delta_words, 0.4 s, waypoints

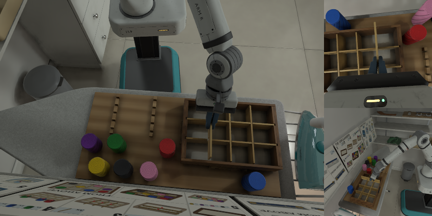R 133 676 230, -4 90 -43, -100 0 9, 4. Base. Camera 1649, -3 92 39, 100 3 0

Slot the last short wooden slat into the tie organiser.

R down 23 tipaway 0 close 4 B500500500
